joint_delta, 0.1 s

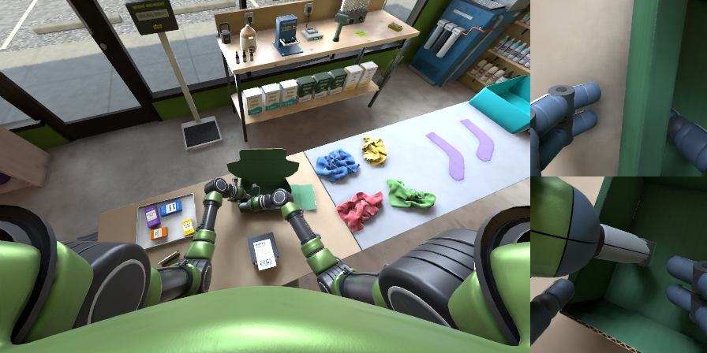R joints -26 -6 91 62 -64 63, 439 86 880, 38 43 -82, 43 -87 -26, 71, tips 0 -44 146, 12 44 147, -12 45 146. L joints -2 -2 87 42 -76 81, 481 138 820, 19 -1 -98, 1 -100 1, 37, tips 0 32 146, 12 -22 147, -12 -24 147. Torso joints 746. Base. Head 0 60. Camera 96 1 1735, 50 0 -87, 0 -100 0

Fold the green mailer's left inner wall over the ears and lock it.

R503494536476485539490t500510500i500501500m500500500 L499499505498498503501t500500499i500500500m500501500
